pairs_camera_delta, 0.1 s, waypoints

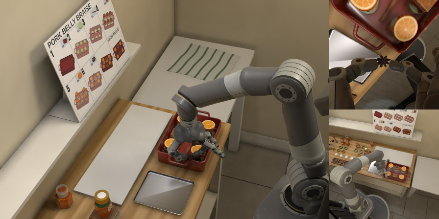R 97 176 1754, 8 75 65, 97 -21 12, 21, tips 0 -25 158, 30 108 169, 0 20 160, -30 114 166. Base. Camera 1376, -1 -76 -65

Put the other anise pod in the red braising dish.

position x=+30 y=-50 z=+60 rotation rx=+0.1 ry=+4.9 rz=+3.3 grip=-14 thumb thumb_x=+0 thumb_y=+3 thumb_z=-1 index index_x=+0 index_y=+0 index_z=+0 middle middle_x=+0 middle_y=-3 middle_z=-1 ring ring_x=+0 ring_y=-3 ring_z=+2 | base forward=+0 left=+0 turn_left=+0.0
